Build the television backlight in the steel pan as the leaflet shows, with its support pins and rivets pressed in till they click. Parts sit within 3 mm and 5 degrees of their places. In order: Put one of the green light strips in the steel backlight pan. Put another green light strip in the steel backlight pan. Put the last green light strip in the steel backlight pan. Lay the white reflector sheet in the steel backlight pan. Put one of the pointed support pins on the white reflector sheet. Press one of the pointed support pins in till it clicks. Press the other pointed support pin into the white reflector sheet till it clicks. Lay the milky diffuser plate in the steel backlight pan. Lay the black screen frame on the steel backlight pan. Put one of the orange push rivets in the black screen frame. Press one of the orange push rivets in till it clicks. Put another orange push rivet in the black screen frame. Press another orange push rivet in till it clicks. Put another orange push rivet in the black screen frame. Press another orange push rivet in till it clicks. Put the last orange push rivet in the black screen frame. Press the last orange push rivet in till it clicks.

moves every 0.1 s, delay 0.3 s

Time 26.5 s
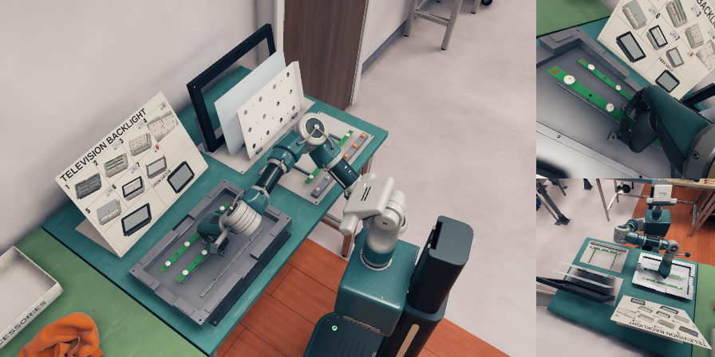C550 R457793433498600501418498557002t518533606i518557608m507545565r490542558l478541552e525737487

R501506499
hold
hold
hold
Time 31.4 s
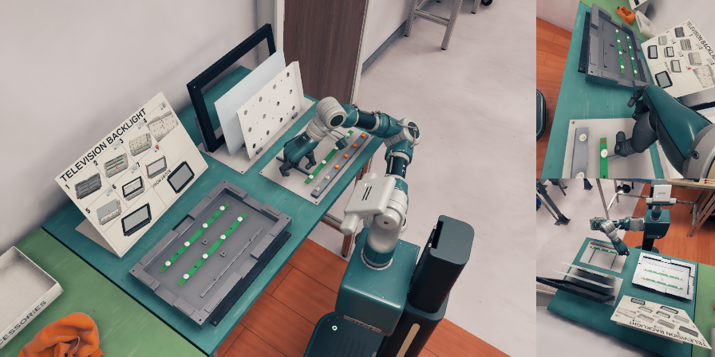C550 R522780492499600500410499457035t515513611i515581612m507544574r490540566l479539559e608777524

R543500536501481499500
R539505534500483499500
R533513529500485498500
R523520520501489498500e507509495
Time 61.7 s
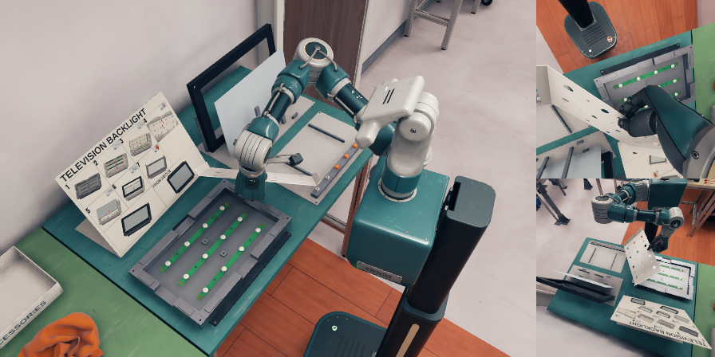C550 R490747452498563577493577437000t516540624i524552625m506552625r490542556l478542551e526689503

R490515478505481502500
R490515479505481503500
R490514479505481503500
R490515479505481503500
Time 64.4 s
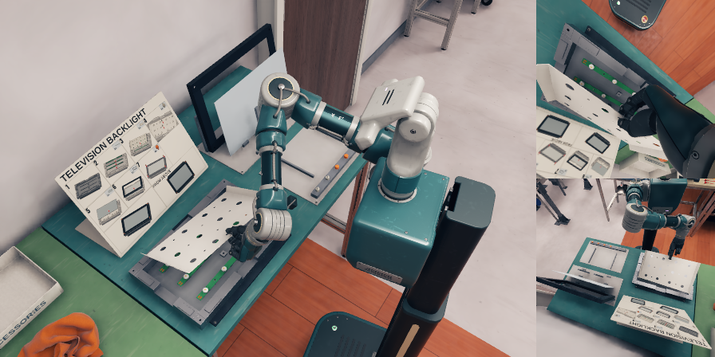C550 R472764422426538555526592472000t516540624i524552625m507552625r489543556l478542551e505694474

R501520499503497498500e496513498
R503516498e497516501
R503513498500499500500e498517502
R503512498e499516505
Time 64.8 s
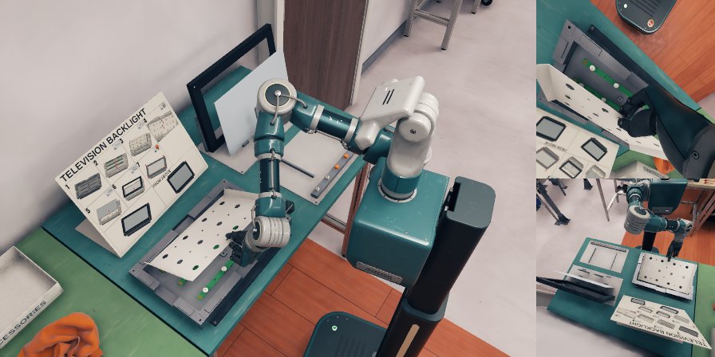C550 R472772423424538553530593478000t516540624i524552625m507552625r489543556l478542551e503696472

R502512498e499516503
R502512497e499516503
R502512497e499516501
R502511498e500515503
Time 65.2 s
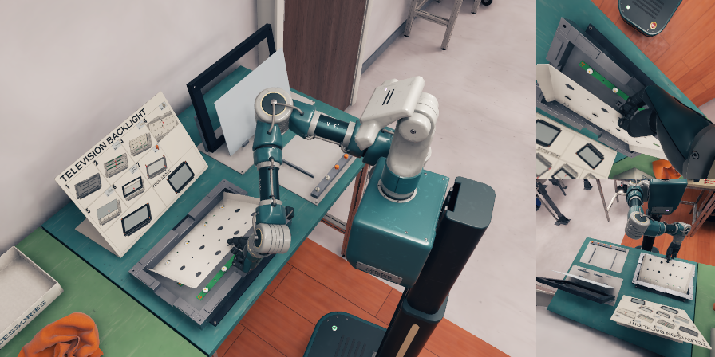C550 R472777422424538552532593480000t516540624i524552625m507552625r489543556l478542551e502703472

R502507498e500509501
Re501504503
R501501499
hold
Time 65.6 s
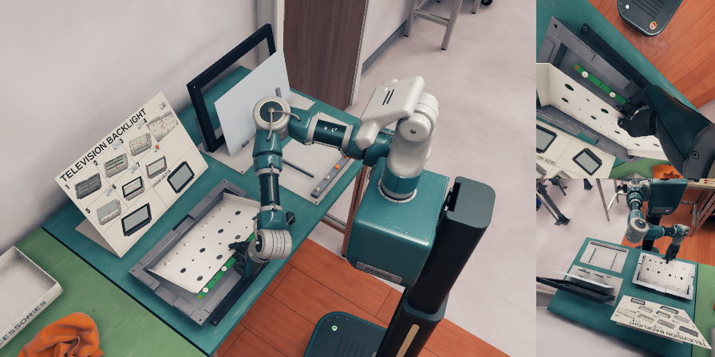C550 R473782422424538552532593479000t516540624i524552625m507552625r489543556l478542551e501711472

hold
hold
hold
R502506498499500499500
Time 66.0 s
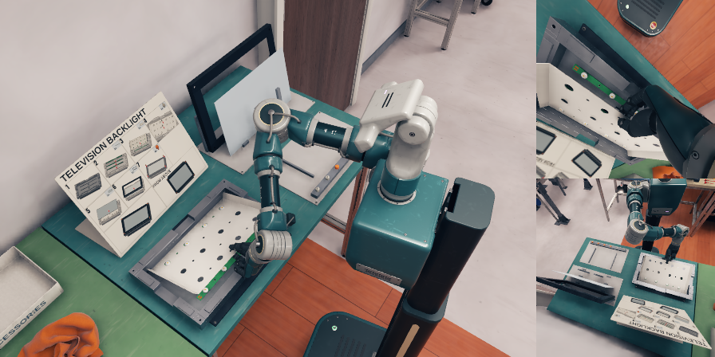C550 R473782422424538552532593480000t516541624i524552625m507552625r489543556l478542551e501712473

R502511498498500497500
R502512498497500496500
R501510499497500496500
R501510499496500495500
R501510500496500495500
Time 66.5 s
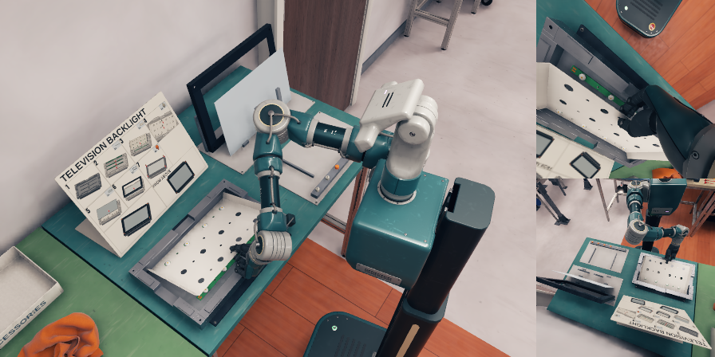C550 R474785421424540552533592478000t516541624i524552625m507552625r489543556l478542551e501714473

R500509500496500495500
R499507500497500496500
R499505500498500497500t503514495i497493498m498491495
hold
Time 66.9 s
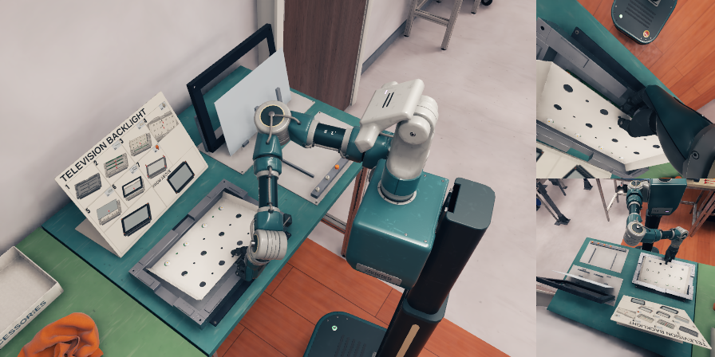C550 R474789421427547550539588474000t516541624i524552625m507552625r489543556l478542551e502716475

hold
hold
R500501499t502511496i499495498m499493496
R502499498t501504499i500498499m500498499
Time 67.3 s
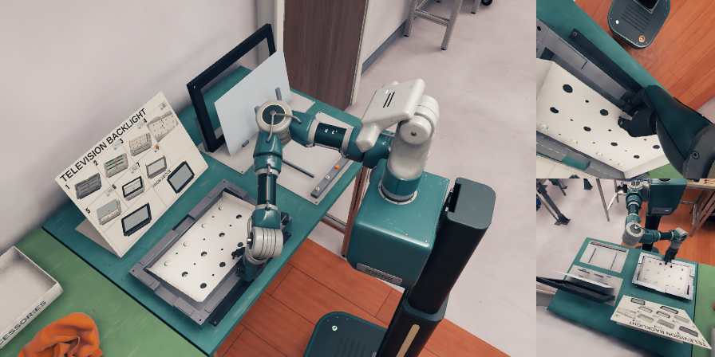C550 R474790421429552548543585471000t516541624i523553626m507552626r489543556l478542551e503717477

R506499494t500499500i500501500m500501500
R511499491i500501500m500501500
R515499488t500498500i500502500m500501500
R515497488t500498500i500502500m500502500
R513486490t500494500i500506500m500507499r500499501l500499501
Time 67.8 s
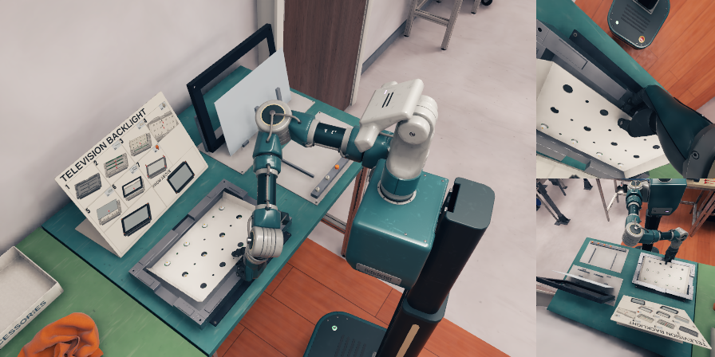C550 R475790420429552548543585471000t516539624i523554626m506554626r489543556l478542551e502717476

R509473493t500493500i500508500m500508499r500499504l500500503
R507464495t499495500i500506500l500499504
R506463495r500499507l501498506
R505469496l501498504
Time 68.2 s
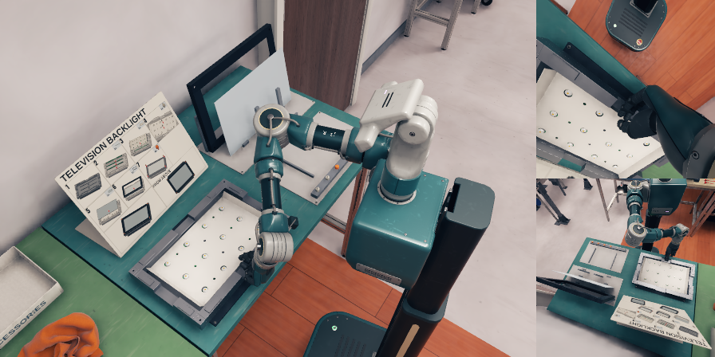C550 R480787416429552548543585471005t516537624i523557626m506557626r489542556l478542551e502717473

R504477497t500499500r500499505l501500502
R502488498r500500502l501500501
hold
hold
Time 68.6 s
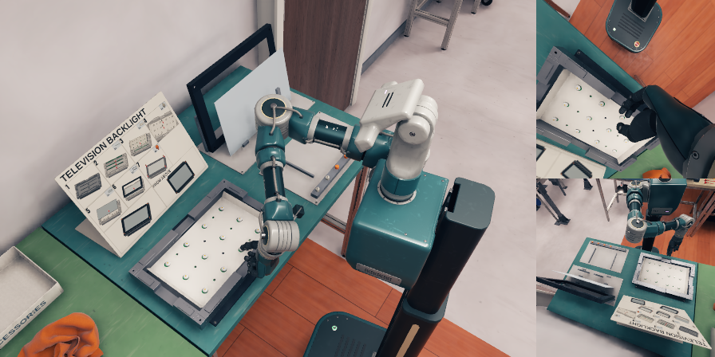C550 R483773414429552548543585471016t515532624i523563626m506563625r490541564l478540558e502709473

Rl500499501
hold
hold
Rt500499500i501502500
Rt500490502i500513502m499492494
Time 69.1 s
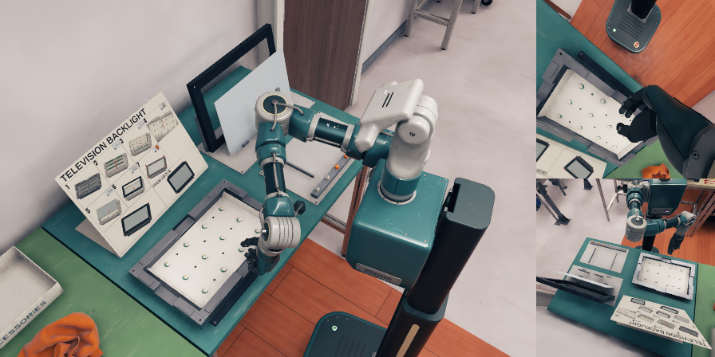C550 R483770414429552548543585471017t515531624i523563626m506563625r490541566l478539559e502707473

Rt500475502i498528502m499482476
Rt500465500i495533499m499483461
Rt500469497i495528496m501490463
Rt500480496i494516496m501499475
Rm501500489
Rm500500495
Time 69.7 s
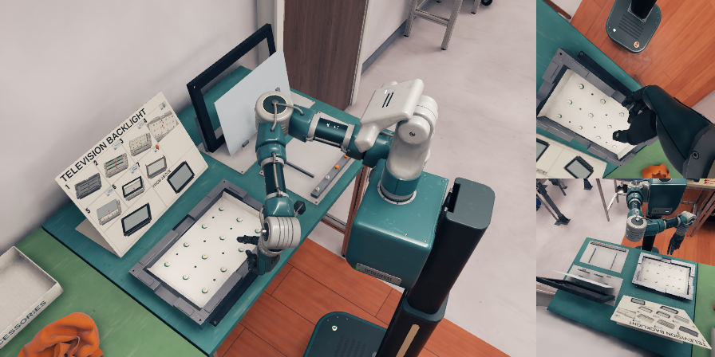C550 R483770414429552548543585471044t515508627i522590628m505545600r490541566l478539559e502707473

Ri499500500m500500498
hold
hold
hold
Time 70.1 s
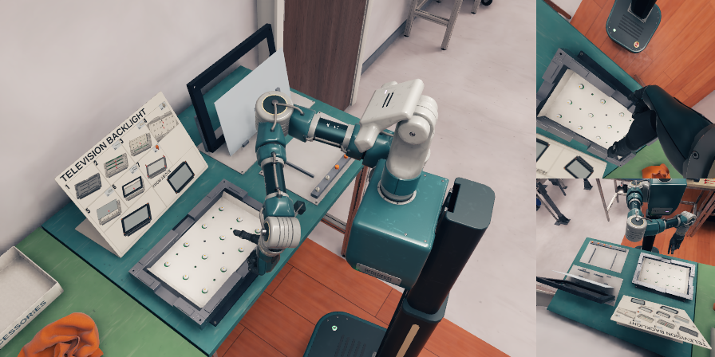C550 R483770414429552548543585471071t515488623i516606624m506543575r490541566l478539559e502707473

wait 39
R502499504498504500500t500509502i500497501
R504498509495507500500t500515502i500492502
R506497514491511499500t500515499i500489501
R508497518489514499500t500512494i500487499
R508496520488516499500t500510487i500489493
R508496520488516500500t501510485i500488486
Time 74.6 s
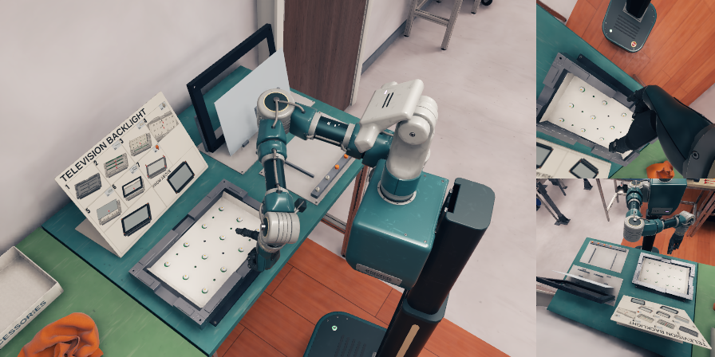C550 R484769417433554550541584464057t515499625i515599625m506543574r490541566l478539559e503708476

R508496520488516500500t501509488i501489484
R508496520488516499500t501512494i501490490e525502534
R508496521488516499500t501510498i501490496
R508496521488515499500t501511499i501490499
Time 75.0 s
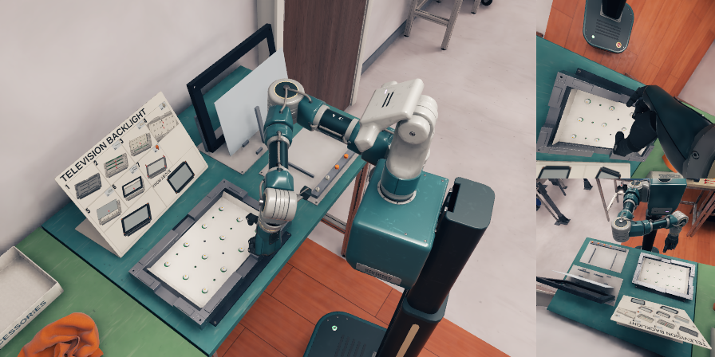C550 R488767425445564553532575442033t516514610i516581615m506543574r490541566l478539559e510710489

R509497521488515499500i501494500
R509496521488516499500i501495500
R511498521488516499500t499495500i500499499
R512499522488516499500t500496499i501495498m500500498r500500499l501501499
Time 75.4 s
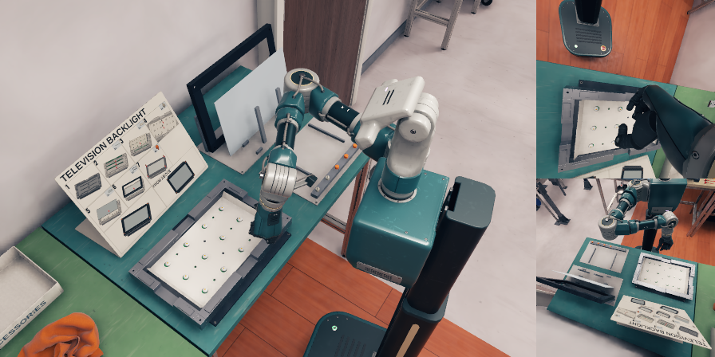C550 R492766435459576551516561423013t517528606i517568608m506543574r490541566l478539559e524713506

R514500522488516499500t500499500i500498500m500500501r500500501l501500500
R515501523488516500500t501503500m500500501
R517502523488516500500t501504501r500500501l500500501
R518503524488516499500t500501499i500498499
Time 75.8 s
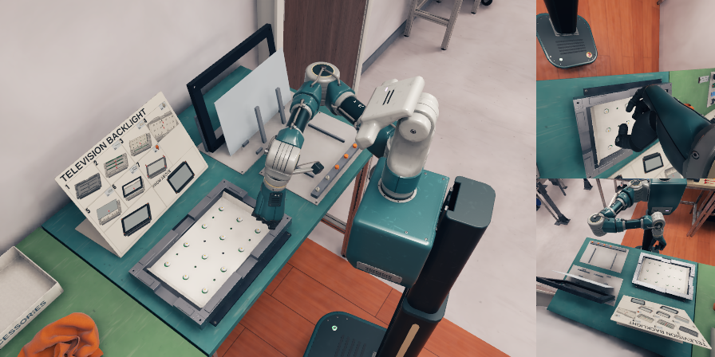C550 R496765443470584546501548412014t517525606i518564607m506543573r490541565l479539559e536716515

R519503524488515499500t500504498i501494498m500500497r500500497l500501498
R519503524488515499500t499500500i500499500m500501500r500500499l501500500
R519504524488516499500t500502500i500498500m500500499r500500499l500500499
R520504525487516499500t500500501i499503501m500500502r500500501l500500501
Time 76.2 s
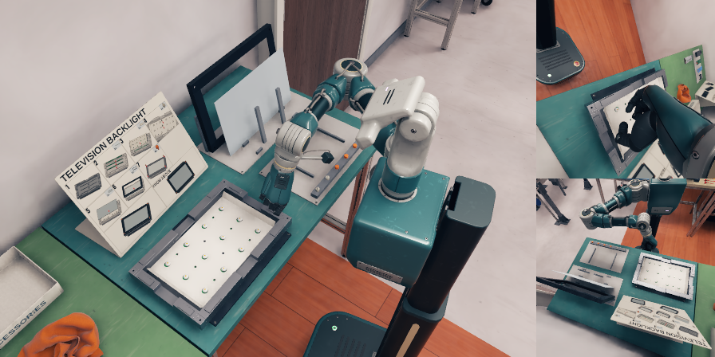C550 R503766453480591536480533407010t518529606i518563607m506543574r490540566l479539560e557719525

R520505525487516499500m500500501r500500501l500500501
R522507526488516499500
R525512526488516499500
R528518528488516499500
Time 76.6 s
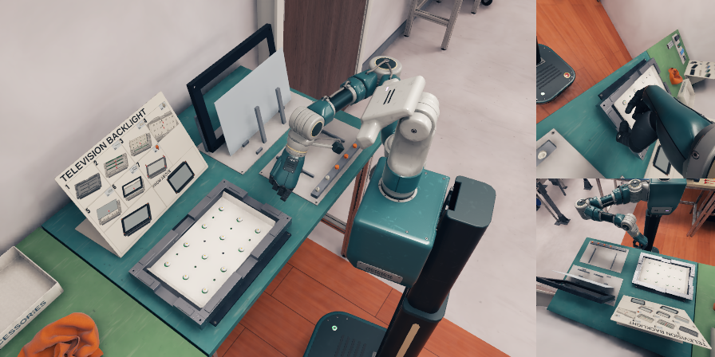C550 R511767464488597522460516410007t517531606i518563607m506543574r490540565l478539559e582720528

R532524529488515499500
R535529529489514499500
R533533526490513500500
R528534521492511500500
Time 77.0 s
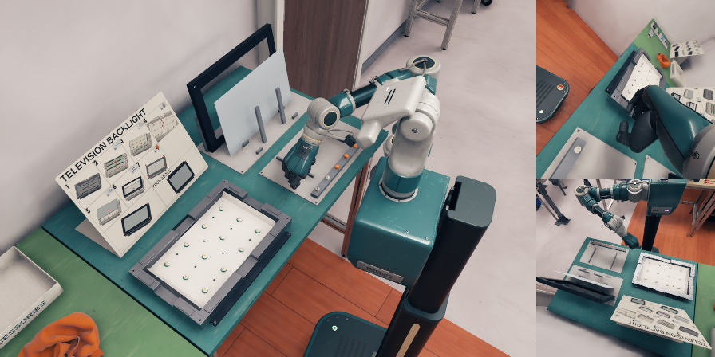C550 R524774477493600505439500421008t517530606i518564608m506544574r490540566l479539560e615715521

R517532513495507500500
R506527504
R500517499
hold
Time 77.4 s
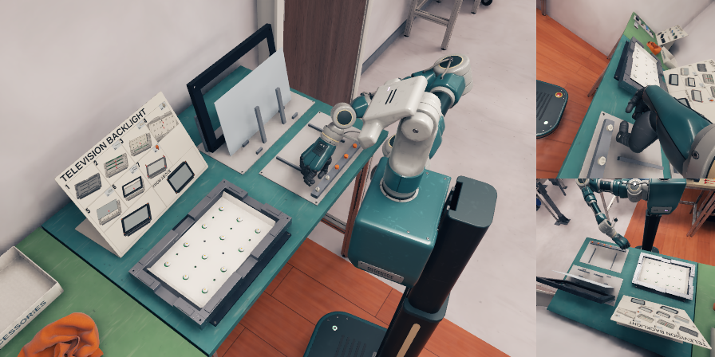C550 R535786485494600495428492431008t517530606i518564608m506544574r490540566l479539560e626710515

hold
hold
hold
hold
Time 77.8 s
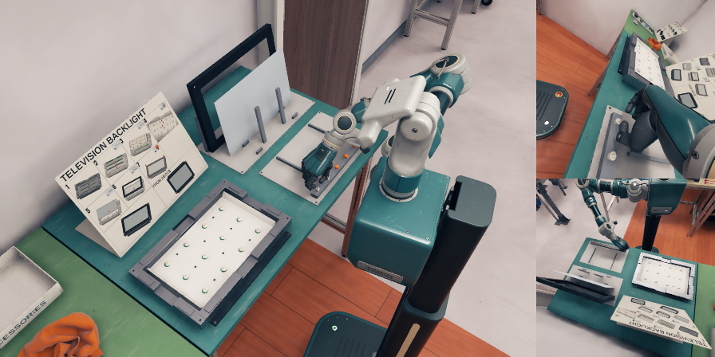C550 R535791486494600494427492432008t517530606i518564608m506544574r490540566l479539560e626710516

hold
hold
R499500498
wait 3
R500508499
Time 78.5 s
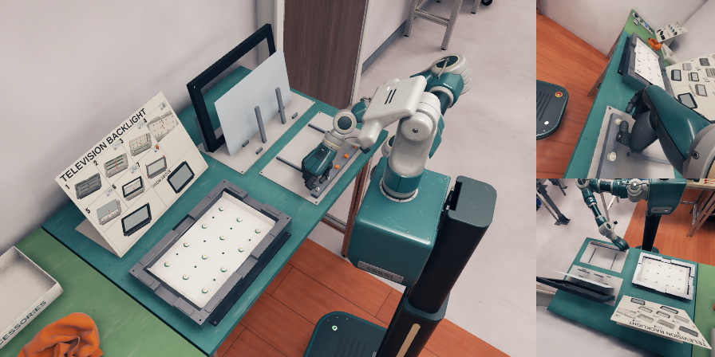C550 R535791486494600495428492432008t517530606i518564608m506544574r490540566l479539560e626710516

R500514499
R500516499
R500514499
R500512498
R500509498
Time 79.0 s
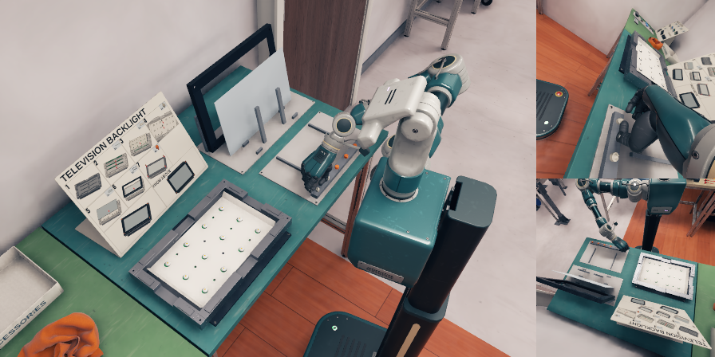C550 R535794486494600494428492431008t517530606i518564608m506544574r490540566l479539560e624711516

R500506498
R500503499
Rt500499501
hold
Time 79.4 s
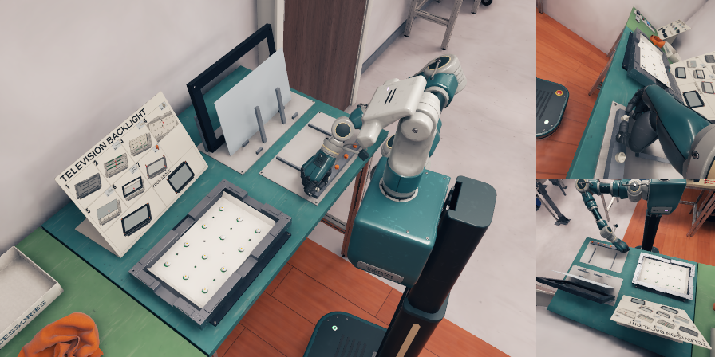C550 R535799486494600495428492431008t517531606i518564608m506544574r490540566l479539560e622712518

Rt500502501i500497500
Rt500504501i500495500
hold
Rt500502501i500495500
Rt500497501i500495500
Rt500497501i500499500
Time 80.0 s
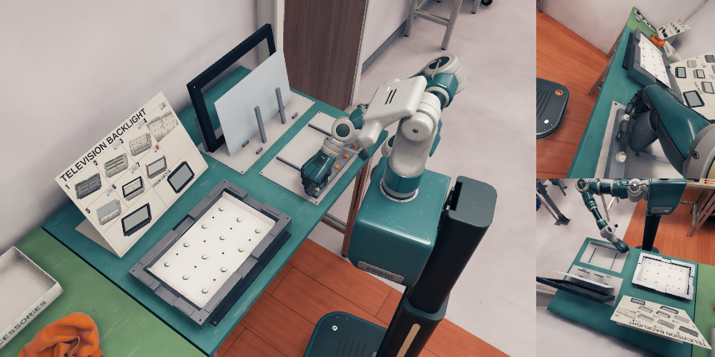C550 R535799486494600495428492432005t517532605i518561608m506544574r490540566l479539560e622712518

Rt501500500i500499499m500500499r500500499l500500499
Rt500502500i500499499m500500497r500500497l500500497
Rt500503500i500497499l501500497
Rm500500497r500500497
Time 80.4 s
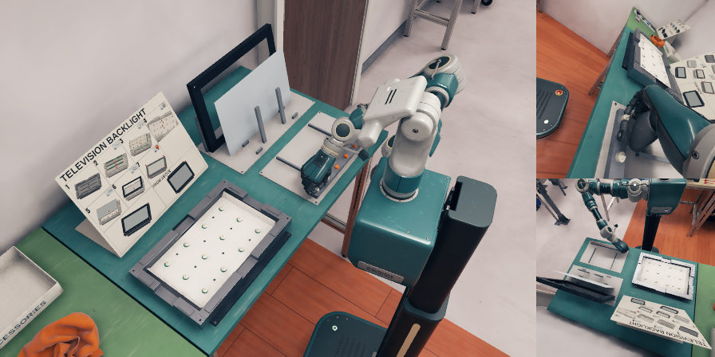C550 R535799486494600495428492431003t517532605i518557608m506544574r490540566l479539560e622712518

Rm500500497r500500497l501501498
Rm500500497l500500498
Rm500500497r500501497l500501498
R499501498t501502499i501496498m500500497l500501498
